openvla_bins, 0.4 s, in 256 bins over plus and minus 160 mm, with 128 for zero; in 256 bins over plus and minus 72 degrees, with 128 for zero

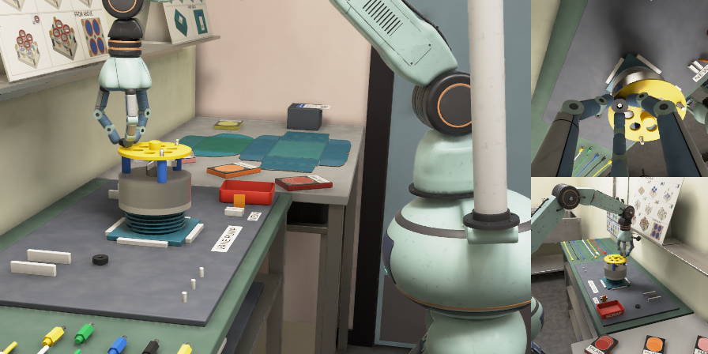R -259 -74 1382, -4 97 25, 99 6 -9, 21, tips 0 -18 147, 17 10 147, -16 9 147. Base. Camera 465, 3 -97 -24

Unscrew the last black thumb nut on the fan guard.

128 128 128 126 174 140 57 128 124 128 132 130 129 123 130 128 128 128 128
